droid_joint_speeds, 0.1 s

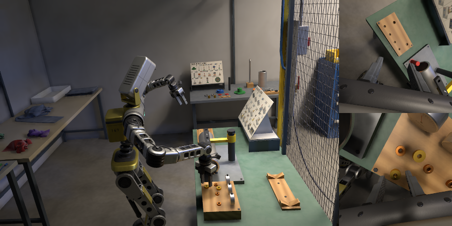R joints 71 70 -85 100 -99 78 -6, 416 -365 869, 0 0 -100, 61 -79 0, 44. L joints 105 84 -81 125 -91 91 -101, 392 340 1100, 41 0 -91, 55 -80 25, 56. Torso joints 423. Base. Camera 202 -1639 1775, 4 94 -35, 99 -8 -10

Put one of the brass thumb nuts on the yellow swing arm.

[-0.10, -0.02, -0.04, -0.04, -0.06, -0.13, 0.00, 0.60, 0.00, 0.01, 0.00, 0.01, 0.00, 0.00, 0.00, 0.49, 0.000, 0.000, 0.000, 0.00]
